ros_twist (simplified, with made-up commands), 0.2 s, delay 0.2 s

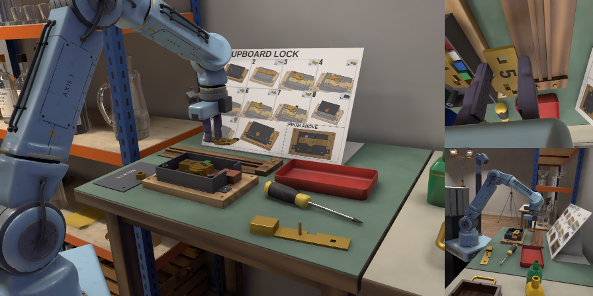R 520 206 86, -1 -1 -100, 87 48 -1, 29. Base. Camera 124 -684 375, 40 86 -32, 90 -44 -7

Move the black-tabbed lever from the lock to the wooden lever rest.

twist: {linear: {x: 0.041, y: 0.023, z: -0.124}, angular: {x: 0.03, y: -0.02, z: -0.05}}
gripper: {position: 0.000}
cmd_vel: {linear: {x: 0.000, y: 0.000}, angular: {z: 0.00}}
